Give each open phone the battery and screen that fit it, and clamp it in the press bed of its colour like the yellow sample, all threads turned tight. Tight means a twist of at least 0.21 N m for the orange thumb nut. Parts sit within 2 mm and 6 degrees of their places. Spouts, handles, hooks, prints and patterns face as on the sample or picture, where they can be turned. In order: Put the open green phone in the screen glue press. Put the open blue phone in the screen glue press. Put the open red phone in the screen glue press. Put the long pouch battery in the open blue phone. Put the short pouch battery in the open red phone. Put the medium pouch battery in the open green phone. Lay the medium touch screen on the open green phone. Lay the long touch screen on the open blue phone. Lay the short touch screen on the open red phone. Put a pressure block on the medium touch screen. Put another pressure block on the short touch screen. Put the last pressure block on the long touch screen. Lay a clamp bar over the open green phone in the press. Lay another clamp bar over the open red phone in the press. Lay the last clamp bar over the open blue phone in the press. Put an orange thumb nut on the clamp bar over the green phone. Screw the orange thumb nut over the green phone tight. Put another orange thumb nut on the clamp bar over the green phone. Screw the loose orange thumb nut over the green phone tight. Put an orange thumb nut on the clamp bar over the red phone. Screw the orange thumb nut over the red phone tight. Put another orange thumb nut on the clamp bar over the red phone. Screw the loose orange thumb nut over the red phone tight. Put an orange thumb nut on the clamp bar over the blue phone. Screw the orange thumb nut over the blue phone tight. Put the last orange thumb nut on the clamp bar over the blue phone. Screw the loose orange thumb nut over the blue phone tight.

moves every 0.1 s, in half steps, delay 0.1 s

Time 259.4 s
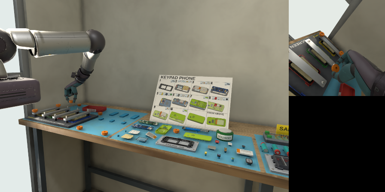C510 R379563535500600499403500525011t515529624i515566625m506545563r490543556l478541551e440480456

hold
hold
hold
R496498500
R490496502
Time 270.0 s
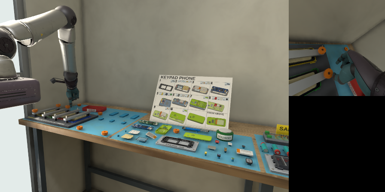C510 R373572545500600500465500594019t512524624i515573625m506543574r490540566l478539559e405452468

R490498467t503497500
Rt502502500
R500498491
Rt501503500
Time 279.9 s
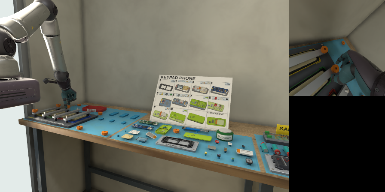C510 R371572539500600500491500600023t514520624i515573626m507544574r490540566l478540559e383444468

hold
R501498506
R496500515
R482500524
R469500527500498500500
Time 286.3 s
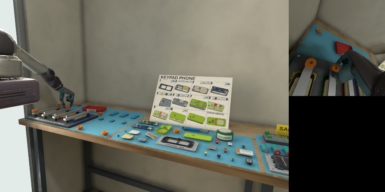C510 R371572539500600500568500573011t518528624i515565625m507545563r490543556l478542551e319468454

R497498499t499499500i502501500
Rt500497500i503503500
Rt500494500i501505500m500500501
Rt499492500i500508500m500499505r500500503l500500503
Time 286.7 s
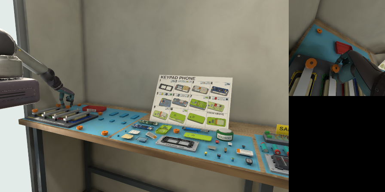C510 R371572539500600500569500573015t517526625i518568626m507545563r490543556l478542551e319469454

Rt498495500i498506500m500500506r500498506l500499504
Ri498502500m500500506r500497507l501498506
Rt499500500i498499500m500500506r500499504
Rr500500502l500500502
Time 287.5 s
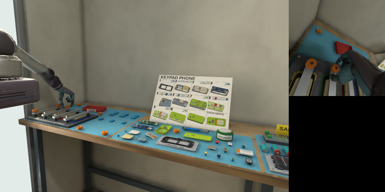C510 R371572539500600500569500572023t515520625i515573626m506543574r490541565l478540559e319469454

R548444485r500499501
R582448474
R613460464
R632478457
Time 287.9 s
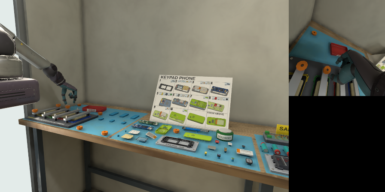C510 R378564537500600500569500572023t515520625i515573626m506544574r490540566l479539560e322461454

R642488455502498499500
R643494453
R644496450
R643496448500498500500
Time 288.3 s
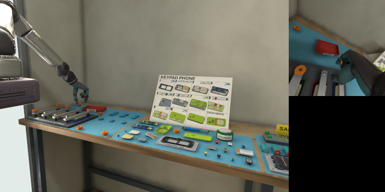C510 R399563530500600500568500573023t515520625i515573626m506544574r490540566l479539560e341448461

R643498448
R643496446500498500500
R642498444500498500500
R642496444
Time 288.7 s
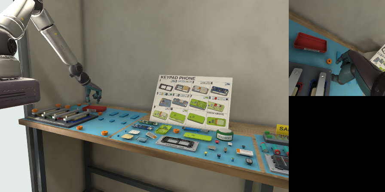C510 R421563523500600500568500574023t515520625i515573626m506544574r490540566l479539560e369438464

R641498443500498500500
R640498441
R641498438502498499500
R640498436
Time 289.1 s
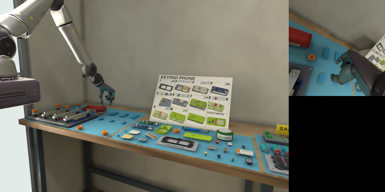C510 R442563514500600500567500574023t515520625i515573626m506544574r490540566l479539560e395434459

R639498434502498499500
R639498434
R639498433500498500500
R638498431
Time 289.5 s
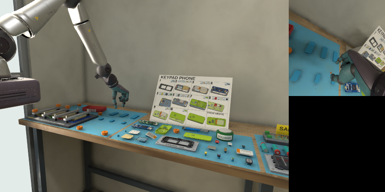C510 R463563505500600500566500575023t515520625i515573626m506544574r490540566l479539560e417434449

R637498429500498500500
R634498428
R633498426500498500500
R633498424
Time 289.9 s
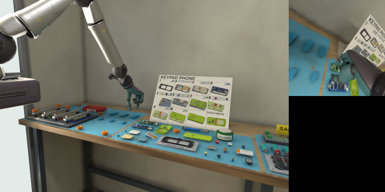C510 R484563494500600500565500576023t515520625i515573626m506544574r490540566l479539560e435438435

R632498423502498499500
R632498423
R631498421502498499500
R628498420
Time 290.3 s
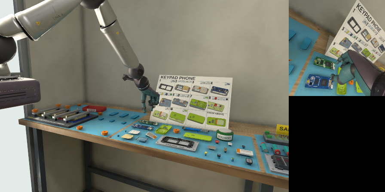C510 R504563483500600500565500576023t515520625i515573626m506544574r490540566l479539560e449444418

R626500419
R626506419500498500500
R618514422
R598524436
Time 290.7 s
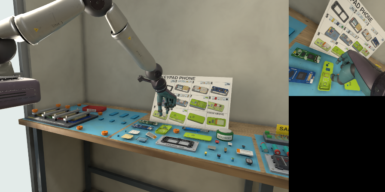C510 R524563471500600500564500577023t515520625i515573626m506544574r490540566l479539560e457454403

R571530453
R541530470
R521526484
R507516492
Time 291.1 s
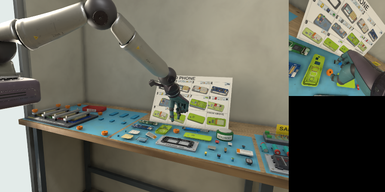C510 R535568464500600500563500577023t515520625i515573626m506544574r490540566l479539560e462465396

hold
hold
hold
hold
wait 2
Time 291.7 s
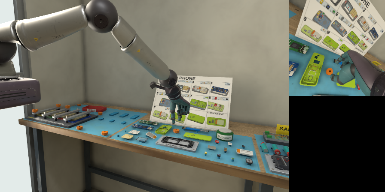C510 R536570463500600500564500577023t515520625i515573626m506544574r490540566l479539560e463468396

R495498502
hold
hold
hold
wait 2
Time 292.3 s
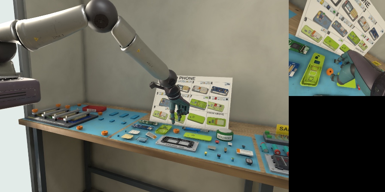C510 R536570464500600500564500577023t515520625i515573626m506544574r490540566l479539560e463467396

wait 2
R498506496
R499518494
R500538491
R500554491
R499558494
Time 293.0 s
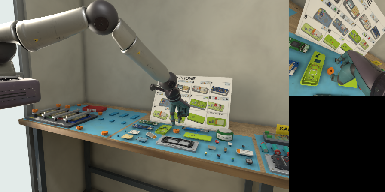C510 R536573463500600500563500577023t515520625i515573626m506544574r490540566l479539560e463469396

R497552497
R497536499
R497524499
hold
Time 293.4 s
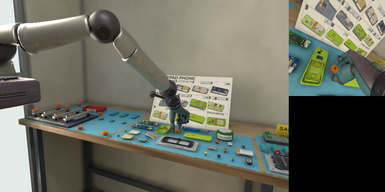C510 R536581463500600500563500577023t515520625i515573626m506544574r490540566l479539560e465476396

hold
hold
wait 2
Rt500506500i500494500
hold
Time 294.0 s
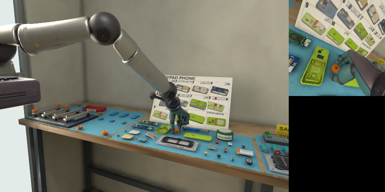C510 R536582462500600500564500577023t515520625i515573626m506544574r490540566l479539560e465477396

Rt500505500i500494500
Rt500505500i500494500
Rt500505500i500494500
Rt500501499i500497499
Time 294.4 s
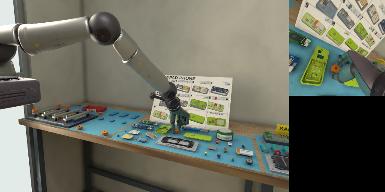C510 R536582462500600500564500577013t515526625i515566626m507544574r490540566l479539560e465477396

Rt500507498i501492497m500500499r500500499l500500499
Rt501514496i502486495m500500497r500500497l500500497
Rt501519495i502483495l501500497
Ri502484495m500500497r500500497
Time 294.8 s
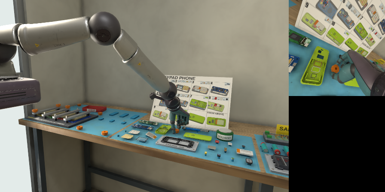C510 R536582462500600500564500577012t515526624i515564625m507544572r490540564l479539558e465477396

Rm500500497r500500497l501501497
Ri503484495m500500497
Rm500500497r500500497l500500498
Rm500500497r500501497l500500498
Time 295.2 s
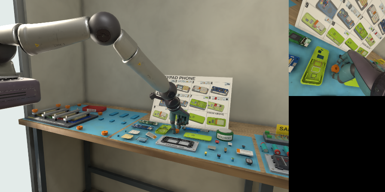C510 R536582462500600500564500577011t515527624i515564625m507544569r490540561l479540555e465477396

R497494499
R497488499t502517495m500500497r500501498l500501498
R497476499
R497462499
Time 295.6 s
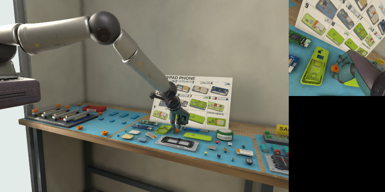C510 R536581462500600500563500577011t515527624i516564625m507544565r490541558l479540552e465477396

R490442502m500501498r499501499l500501499
R477416504
R451404509500496500500
R417410516500488500500r500501499
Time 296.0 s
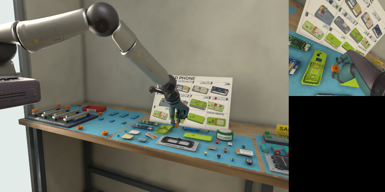C510 R535573463500600500563500577012t515527624i516564625m507545563r490542557l478541551e464470396

R385434522500480500500
R365460526500472500500
R353480529500468500500
R349492531500464500500
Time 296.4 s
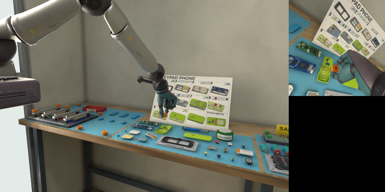C510 R518563466500600500555500583012t515527624i516564625m507545563r490542556l478541551e459456393

R347496530501462502500
R347498530501462502500
R347498530501460502500
R347498530500458500500
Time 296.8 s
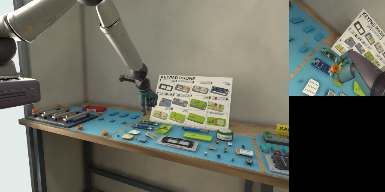C510 R496562471500600500538500592012t515527624i516564625m507545563r490542556l478541551e456449390

R347498530500458500500
R347498530500456500500
R347498530500456500500
R347498530500456500500t503517495r500501500
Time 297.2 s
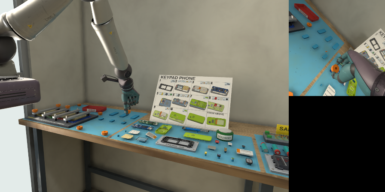C510 R473562476500600500517500599012t515527624i516564625m507545563r490542556l478541551e454446390

R347498530500456500500
R347498530501454502500
R347498530499454503500
R349498529499454503500
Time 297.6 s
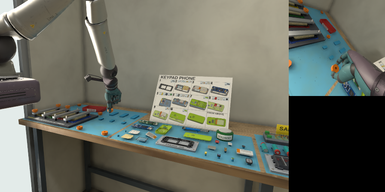C510 R450562481500600500493500600012t516528624i516564625m507545563r490543556l478541551e453444395

R347500530500454500500
R347498530500454500500
R347498530500456500500
R349498529500456500500
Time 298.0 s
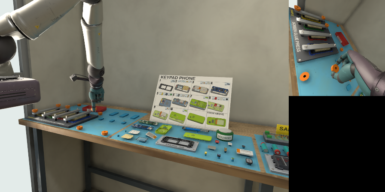C510 R427562486500600500469500595012t517528624i516564625m507545563r490543556l478541551e451443404

R349500529500456500500
R349500529500456500500
R349498529501458502500
R349498529501460502500
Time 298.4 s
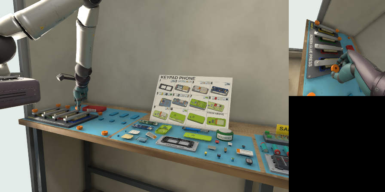C510 R404562491500600500448501585012t517528624i516564625m507545563r490543556l478541551e447442418

R349498529501460502500
R349498529500462500500
R349500529500464500500
R349502529500464500500
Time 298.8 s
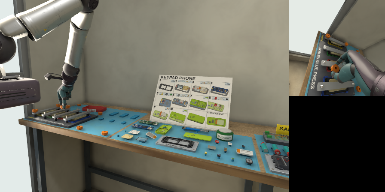C510 R381562496500600500431500573012t517528624i516564625m507545563r490543556l478541551e440442434

R358506527501468502500
R377512523501474502500
R406518516501480502500
R438522508
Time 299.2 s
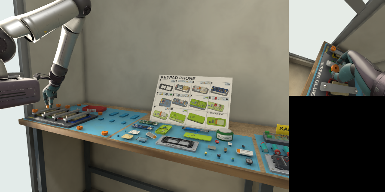C510 R360563501500600500420500560012t517528624i516564625m507545563r490543556l478541551e428443449

R467520504502492499500
hold
hold
hold
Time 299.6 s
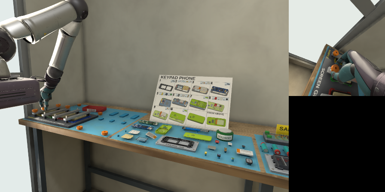C510 R353567502500600500418500557012t517528624i516564625m507545563r490543556l478541551e423446455

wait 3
R504498498
hold
hold
R503498497t500517495
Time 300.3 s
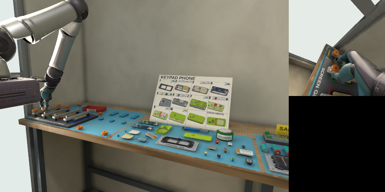C510 R354567502500600500418500557012t517528624i516564625m507545563r490543556l478541551e423446455

hold
hold
hold
hold
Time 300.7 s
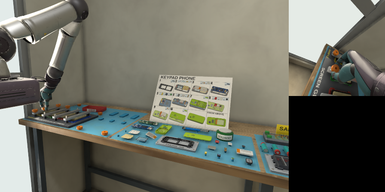C510 R354567502500600500418500557012t515528624i516564625m507545563r490543556l478541551e423446455

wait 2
R499506498
R500512500
R500518500
R500522500
R499522498
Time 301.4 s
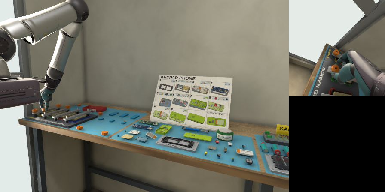C510 R354568502500600500418500557012t515528624i516564625m507545563r490543556l478541551e423447456

R500522496500502500500
R500514496500516500500
R500508496500534500500
R498502496500558500500e403448520
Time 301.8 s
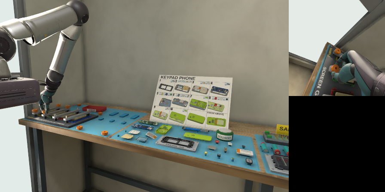C510 R354572502500600500418500558012t515528624i516565625m507545563r490543556l478541551e422449458

R499500498500582500500t504517495
R502500499500600500500
R504500498502610499500
R504500498502612499500
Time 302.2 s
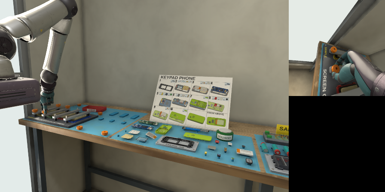C510 R353572502499600499444500583012t513527624i516564625m507545563r490543556l478541551e406441461

R504498498501610497500
R503500497501596497500
R503498497501580497500
R500500496501558497500
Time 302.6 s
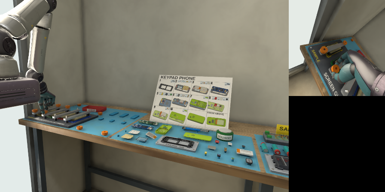C510 R354572502499600500497500600012t514527624i516564625m507545563r490543556l478541551e382436463

R500500496500540500500
R500500496500524500500
hold
hold
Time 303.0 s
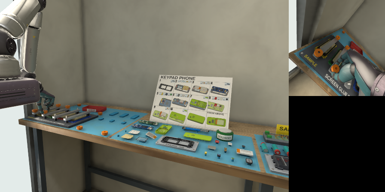C510 R354572502500600500523500597012t515527624i516564625m507545563r490543556l478541551e373436462

hold
Rt505517495
hold
hold
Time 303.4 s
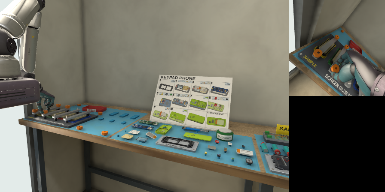C510 R354572502500600500525500597012t515528624i516564625m507545563r490543556l478541551e372436462

Rt502509498i501492498
Rt499500500i500499500
Rt499498500i500502500
Rt499496500i500503500
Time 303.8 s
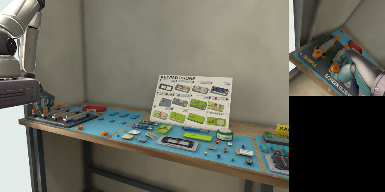C510 R354572502500600500525500597013t516527624i516566626m507545563r490543556l478541551e372436462

Rt500493500i500507500m500499503r500499502l500499501
Rt500495500i500507499m500499507r500500504l500499504
Rt500497500i500504500m500498507r500499504l500499503
Rm499500506l501499505
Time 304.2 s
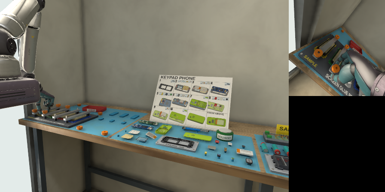C510 R354572502500600500525500597022t515521624i516573625m507544568r490543559l478540554e372436462

R502498504m499500505r500497504l501499504
R505498511r500498504l501499504
R498498521m500500502r500499504l500500502
R485498531l500500501
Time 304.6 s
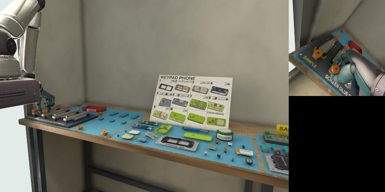C510 R354572503500600500525500597023t515520624i516574626m506543573r490540564l479539559e372436462

R481498540r500500502l500500501
R488498551i499499500
R508498551t501506500
R533498544t500508500
